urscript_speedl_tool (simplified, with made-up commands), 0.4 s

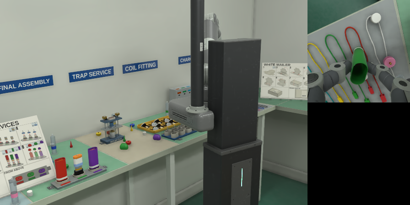R 428 563 2036, 0 100 1, -95 0 -30, 22, tips 0 -24 175, 30 109 169, 0 21 177, -30 109 170. Base. Camera 1434, -1 24 97, 100 3 0

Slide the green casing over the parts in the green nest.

speedl(in_tool([0.001, -0.001, -0.002, 0.00, 0.00, 0.00]), a=5)
rq_move(248)
set_thumb([0.000, 0.069, -0.041])
set_index([0.000, -0.022, 0.012])
set_middle([0.000, -0.094, -0.073])
set_ring([0.000, -0.006, 0.003])
set_base([0.000, 0.000, 0.000])
